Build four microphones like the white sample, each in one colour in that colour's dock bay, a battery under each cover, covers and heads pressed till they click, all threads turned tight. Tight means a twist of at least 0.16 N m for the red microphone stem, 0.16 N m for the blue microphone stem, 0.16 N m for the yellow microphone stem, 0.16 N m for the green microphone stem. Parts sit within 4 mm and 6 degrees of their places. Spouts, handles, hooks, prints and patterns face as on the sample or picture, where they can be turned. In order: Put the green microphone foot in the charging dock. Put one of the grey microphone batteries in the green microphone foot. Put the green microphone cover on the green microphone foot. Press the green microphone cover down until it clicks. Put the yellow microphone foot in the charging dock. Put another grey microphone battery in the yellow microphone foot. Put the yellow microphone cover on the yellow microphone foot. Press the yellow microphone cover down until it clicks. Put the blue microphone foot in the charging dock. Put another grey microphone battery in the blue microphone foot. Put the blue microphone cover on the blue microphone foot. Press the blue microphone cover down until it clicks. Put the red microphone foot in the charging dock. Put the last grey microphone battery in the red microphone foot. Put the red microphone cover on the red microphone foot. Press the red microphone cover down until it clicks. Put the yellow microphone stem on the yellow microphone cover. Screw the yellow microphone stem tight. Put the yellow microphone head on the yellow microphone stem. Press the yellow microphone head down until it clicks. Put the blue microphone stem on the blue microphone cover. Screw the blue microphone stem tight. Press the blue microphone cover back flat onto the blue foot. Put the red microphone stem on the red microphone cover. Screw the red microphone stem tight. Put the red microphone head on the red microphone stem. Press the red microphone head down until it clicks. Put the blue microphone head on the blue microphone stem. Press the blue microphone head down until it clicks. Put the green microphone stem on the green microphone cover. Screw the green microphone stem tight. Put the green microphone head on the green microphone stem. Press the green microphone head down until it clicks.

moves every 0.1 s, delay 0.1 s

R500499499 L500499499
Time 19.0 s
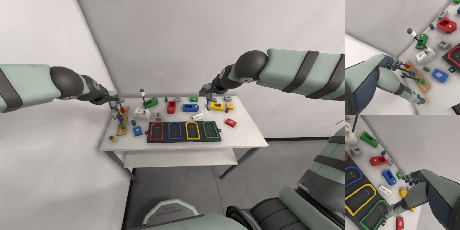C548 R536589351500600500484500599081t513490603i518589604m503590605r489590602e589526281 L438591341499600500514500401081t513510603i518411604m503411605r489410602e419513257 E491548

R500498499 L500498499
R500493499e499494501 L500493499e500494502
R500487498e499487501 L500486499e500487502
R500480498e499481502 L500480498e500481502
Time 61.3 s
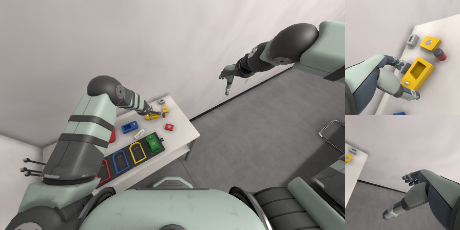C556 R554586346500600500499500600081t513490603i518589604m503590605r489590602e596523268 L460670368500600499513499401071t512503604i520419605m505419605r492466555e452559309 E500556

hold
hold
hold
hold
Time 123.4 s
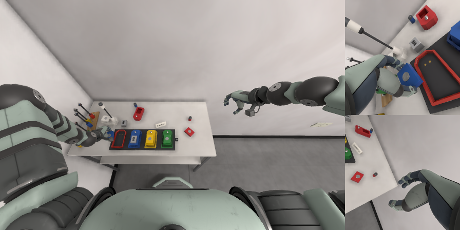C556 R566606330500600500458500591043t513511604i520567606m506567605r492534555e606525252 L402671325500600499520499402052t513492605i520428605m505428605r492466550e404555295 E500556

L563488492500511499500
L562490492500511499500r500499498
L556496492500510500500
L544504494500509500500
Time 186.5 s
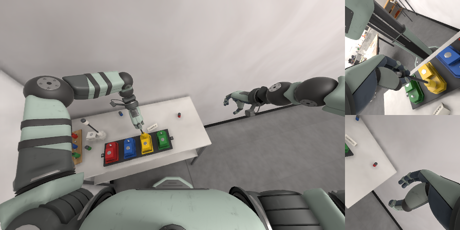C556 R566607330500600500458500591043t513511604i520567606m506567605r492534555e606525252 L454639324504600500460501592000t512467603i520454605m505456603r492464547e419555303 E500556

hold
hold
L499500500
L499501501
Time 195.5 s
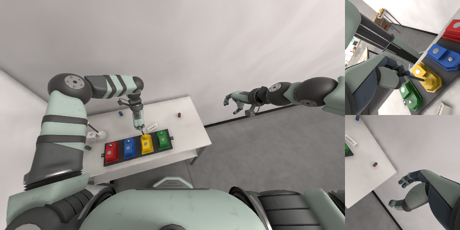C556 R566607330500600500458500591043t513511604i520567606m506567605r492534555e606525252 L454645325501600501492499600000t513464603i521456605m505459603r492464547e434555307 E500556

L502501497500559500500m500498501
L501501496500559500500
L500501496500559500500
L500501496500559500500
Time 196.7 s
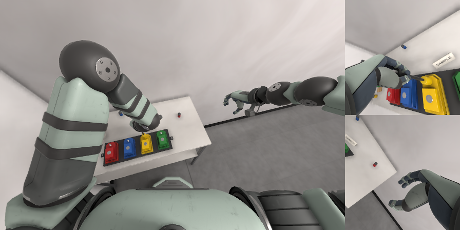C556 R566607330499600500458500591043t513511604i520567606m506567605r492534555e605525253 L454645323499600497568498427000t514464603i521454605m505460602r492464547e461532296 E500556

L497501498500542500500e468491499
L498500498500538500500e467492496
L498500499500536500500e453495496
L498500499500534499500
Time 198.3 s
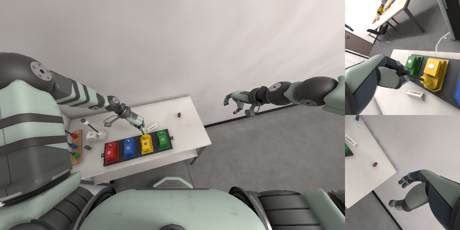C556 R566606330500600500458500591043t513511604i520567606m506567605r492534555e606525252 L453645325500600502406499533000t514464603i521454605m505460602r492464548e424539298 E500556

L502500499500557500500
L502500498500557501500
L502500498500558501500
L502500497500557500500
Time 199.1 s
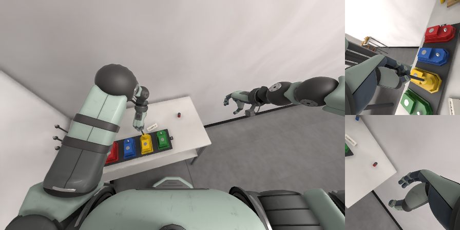C556 R566607330499600500458500591043t513511604i520567606m506567605r492534555e606525252 L454645325502600500528500596000t514464603i521454605m505460602r492464548e467547302 E500556

hold
hold
L499500498501494500500
L499500498501488500500t499502500i499500499m501493502r500501501
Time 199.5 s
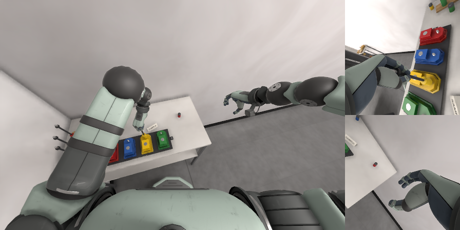C556 R566607330500600500458500591043t513511604i520567606m506567605r492534555e606525252 L454646325502600500535500594000t514464603i521454605m505460602r492464548e470548301 E500556

L498500498501479499500t498511501i500493500m501485503r500501504
L497500498500470499500t498517502i499486500m501480503r500502507
L496499498500456500500t499516502i499486500m500481503
L496499498500446500500i499487500m500484502
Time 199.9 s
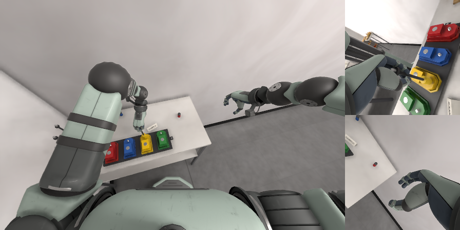C556 R566607330499600500458500591043t513511604i520567606m506567605r492534555e606525252 L454645325502600500510499600009t513472604i521449605m505451603r492466552e460546304 E500556

L496498497501440500500t500505500i499492500m500490501
L496497497501440500500i500498500m500498500
L497497497500440500500i500501500m500502500e442488484
L498497498500441499500i500502500
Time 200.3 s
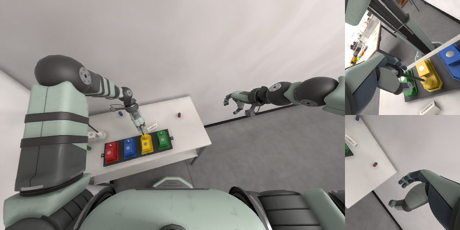C556 R566606330500600500458500591043t513511604i520567606m506567605r492534555e606525252 L454645325500600502436499576033t513482605i520437605m505436605r492466555e435542302 E500556

L499497498500441500500m500502500
L499497497500441500500
L500497497500441500500
L500497497500441500500
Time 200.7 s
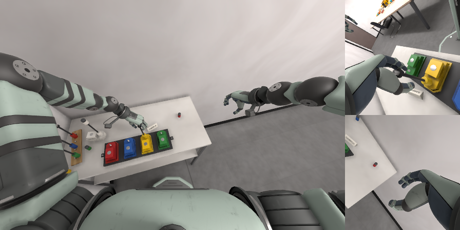C556 R566606330500600500458500591043t513511604i520567606m506567605r492534555e606525252 L454644324499600500400499502031t513482604i520439605m505439605r492466555e417536294 E500556

L500497498500441500500
L501497498501443500500
L501498499501449500500
L501498499501455501500e529490508
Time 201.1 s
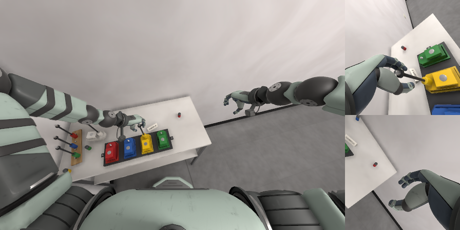C556 R566606330500600500458500591043t513511604i520567606m506567605r492534555e606525253 L454643323499600499431498427031t513482604i520439605m505439605r492466555e413531288 E500556

L500498500500458501500e536492511
L500498500501461500500e537496513
L500498499501463500500e542499514
L500498499500465500500
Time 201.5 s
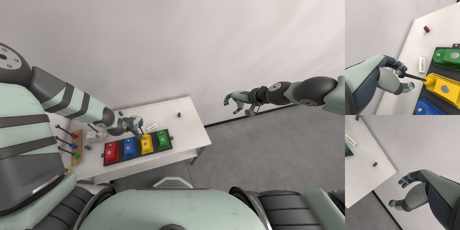C556 R566607330500600500458500591043t513511604i520567606m506567605r492534555e606525253 L453642323498600498485498401031t513482604i520439605m505439605r492466555e425528292 E500556

L500498499500463500500
L500498500501459500500
L500498500501456500500
L500498500501451500500
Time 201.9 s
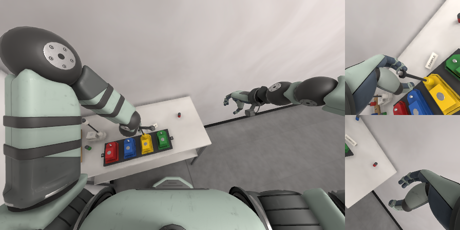C556 R566607330500600500458500591043t513511604i520567606m506567605r492534555e606525253 L453642323499600498536498407031t513482604i520439605m505439605r492466555e449528295 E500556

L499498500500445500500
L499498500500441500500
L499497500500440500500
L499498499500440500500
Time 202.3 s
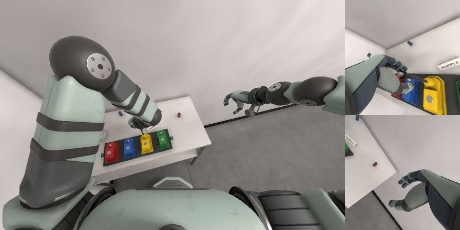C556 R566607330500600500458500591043t513511604i520567606m506567605r492534555e606525253 L453641324500600498590499456031t513482604i520439605m505439605r492466555e461532296 E500556

L499498499500441500500
L498498499500441500500
L498497498500441500500
L498497498500441500500
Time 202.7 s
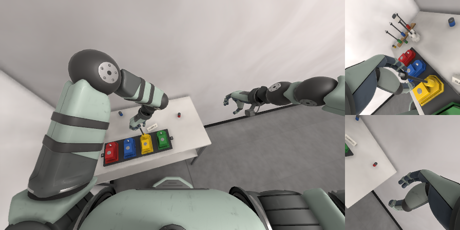C556 R566607330499600500458500591043t513511604i520567606m506567605r492534555e605525252 L453640324500600500592500539031t513482604i520439605m505439605r492466555e458539301 E500556

L498498498500441500500
L498498499500441500500
L499498498500442500500
L499498498500442500500
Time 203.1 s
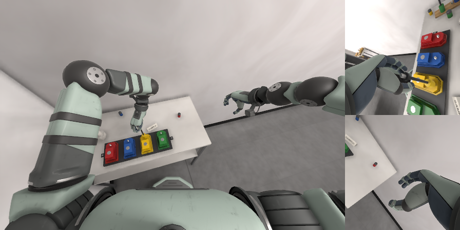C556 R566607330499600500458500591043t513511604i520567606m506567605r492534555e606525252 L453639324500600501531499595031t513482604i520439605m505439605r492466555e445548306 E500556

L498498498500443500500
L497498498500456500500
L499498499500471499500e461520489
L501499499500481499500e474529493
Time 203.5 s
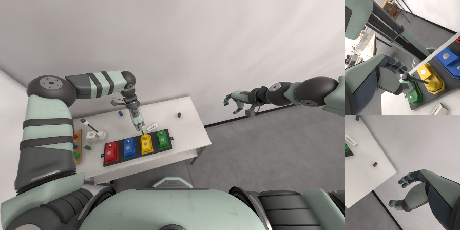C556 R566606330500600500458500591043t513511604i520567606m506567605r492534555e606525252 L454638324499600501457499590031t513482604i520439605m505439605r492466555e418557303 E500556

L500499499500487500500e481533496
L499499499499493500500
L500499499500498500500
hold
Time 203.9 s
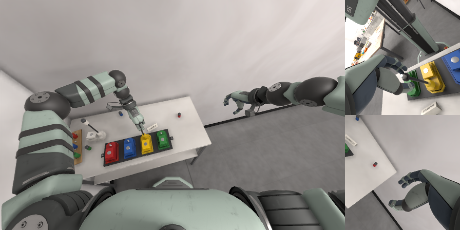C556 R566607330500600500458500591043t513511604i520567606m506567605r492534555e606525252 L453638324500600501440499580031t513482604i520439605m505439605r492466555e409567301 E500556

L500499498
Lt500498500i500502500m500503500
Lt500495500i500504500m500505500
Lm500505500
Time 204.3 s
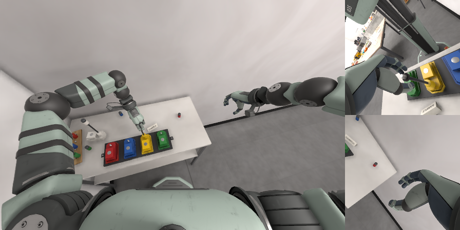C556 R566607330500600500458500591043t513511604i520567606m506567605r492534555e606525252 L454638324499600501440499580031t513482604i520439605m505439605r492466555e409567301 E500556

Lt500496500i500504500m500505500
Lt500496500i500504500m500505500
Lt500496500i500504500m500505500
Lt500496500i500504500m500505500
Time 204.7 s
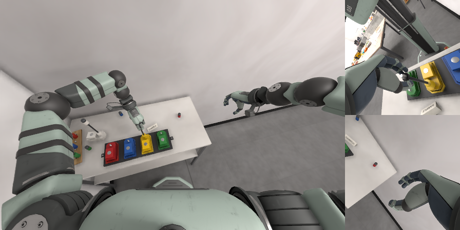C556 R566607330500600500458500591043t513511604i520567606m506567605r492534555e606525252 L454638324500600501440499580020t513477604i520444605m505445605r492466555e409567300 E500556

Lt500496500i500504500m500500499
Lt500501500i500504500m500499499
Li500504500
Lt500496499i500501500m500504499
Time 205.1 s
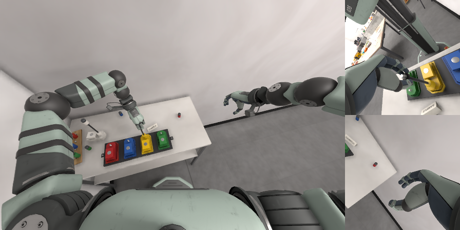C556 R566607330500600500458500591043t513511604i520567606m506567605r492534555e606525252 L454638324500600501440499580016t513475605i520448605m505446605r492466555e409567301 E500556

Lt500493498i499501499r500500498
L500500499500505500500t500494499
L500500499500517500500i499502499r500500497
L501500499500530500500t500495499e545473516
L501500499500541500500r500500498e563463516
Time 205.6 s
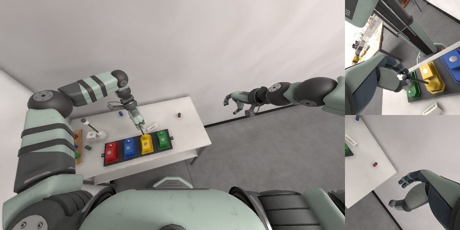C556 R566607330500600500458500591043t513511604i520567606m506567605r492534555e607525253 L454638325500600501448499585014t513474604i519448605m505447605r492466553e413565303 E500556

L501499499500548500500m500503499r500499498e572460510
L501499499500553500500t499494498i500503499e575463502
L499499499500557500500t498493498r500499498
L498499498500559500500
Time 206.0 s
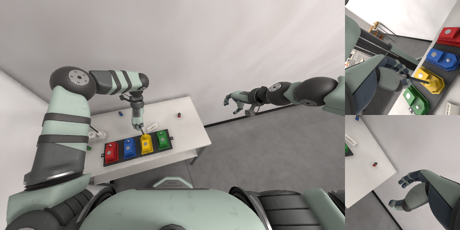C556 R566607330500600500458500591043t513511604i520567606m506567605r492534555e606525252 L454638324500600500510500599014t514474605i519448605m505448605r492466551e439549306 E500556

L498500498500559500500m500504499r500499498
L499500498500560500500
L499499498500560500500
L500499498501560500500
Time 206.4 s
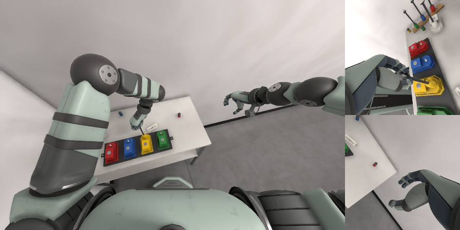C556 R566607330499600500458500591043t513511604i520567606m506567605r492534555e606525252 L453638324500600499581501558014t514474604i520448605m505448605r492465549e458540301 E500556

L500499498500559500500e510479484
L500499498500559499500
L499500499500559499500
L499500499500559499500
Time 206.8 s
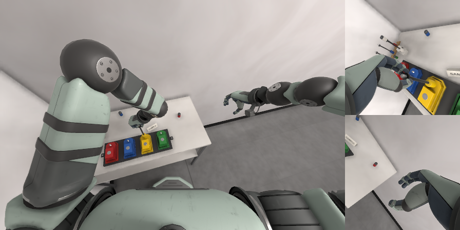C556 R566607330499600500458500591043t513511604i520567606m506567605r492534555e606525253 L453638324499600498597500476014t514474604i520448605m505448605r492464548e463531294 E500556

L499499498500559500500
L499499498501553500500
L499500499501546499500t497493498m500504498
L499500499500542499500
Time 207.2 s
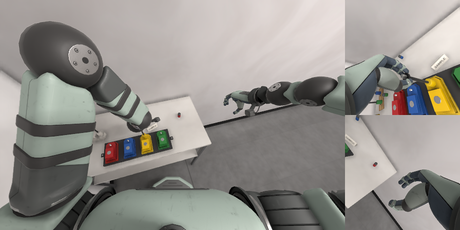C556 R566607330499600500458500591043t513511604i520567606m506567605r492534555e606525253 L454638324499600498549499413014t514474604i520448605m505448605r492464548e457525292 E500556

L498499499500539500500
L498499499501537500500
L498499499501536500500
L499499499500538500500e449508487
